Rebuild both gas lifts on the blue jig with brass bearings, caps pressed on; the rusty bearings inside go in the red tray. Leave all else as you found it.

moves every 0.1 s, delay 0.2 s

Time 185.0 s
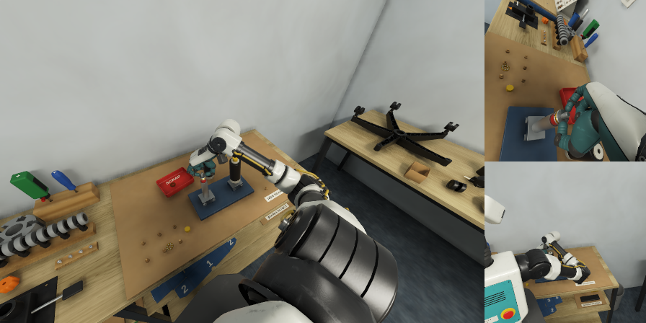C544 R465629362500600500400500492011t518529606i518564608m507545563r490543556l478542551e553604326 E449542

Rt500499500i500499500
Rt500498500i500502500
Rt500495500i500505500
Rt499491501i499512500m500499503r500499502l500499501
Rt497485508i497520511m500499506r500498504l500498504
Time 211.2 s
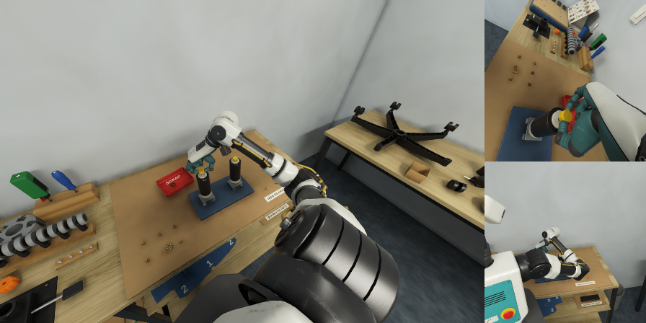C544 R465623361500600500403500477007t518531606i518562608m506545563r490543556l478542551e550601329 E449542

R499505499
hold
hold
hold
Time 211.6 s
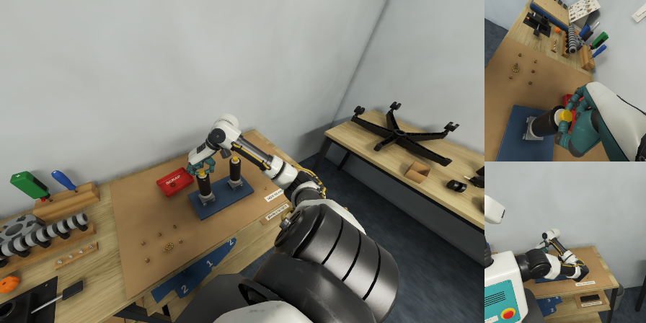C544 R465626361500600500403500477007t518531606i518562607m506545563r490543556l478542551e550603328 E449542

Rt500504499i501495498
Rt500501499i500498499
Rt500499500i500501500
Rt500497500i500503500
Rt500494502i500505500
Rt499493500i499507500m500499505r500498504l500498504
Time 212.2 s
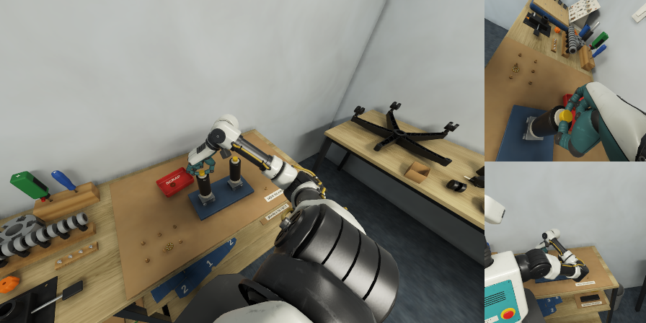C544 R465626361500600500403500477008t518531606i518562608m506545563r490543556l478542551e550603328 E449542

Rt499496500i499505500m500499506r500499504l500499503
Ri499502500m500500506r500498507l501498506
Rm500500506l500499503
Rm500500506r500500504l500500503
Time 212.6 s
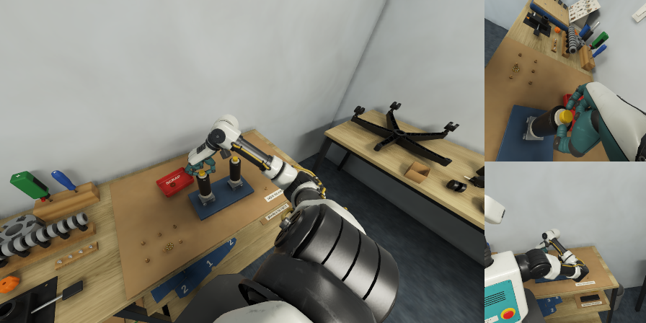C544 R465626361500600500403500477017t517524607i517569608m506544565r490542558l478541552e550603328 E449542

Rr500500502l500500502
R500495499r500500502
R500492499
R500489498r500500502l501500501
